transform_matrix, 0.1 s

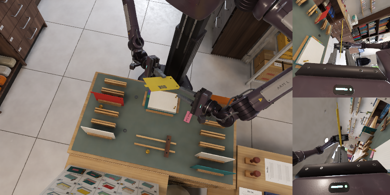R 329 112 167, 25 90 36, 43 23 -87, 0. L 364 233 220, 3 -96 -28, -45 -27 85, 26. Base. Camera 770 323 988, -34 -22 -91, -65 76 6
right matrix: 0.868 0.429 0.248 0.329 -0.372 0.234 0.898 0.112 0.328 -0.872 0.363 0.167; gripper: 0.000
left matrix: 0.890 -0.455 0.034 0.364 -0.099 -0.267 -0.959 0.233 0.445 0.850 -0.283 0.220; gripper: 0.026
base: 0.000 0.000 0.000

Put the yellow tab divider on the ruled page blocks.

right matrix: 0.857 0.375 0.353 0.325 -0.441 0.181 0.879 0.117 0.266 -0.909 0.321 0.151
left matrix: 0.864 -0.503 -0.030 0.363 -0.215 -0.315 -0.924 0.241 0.455 0.805 -0.381 0.219
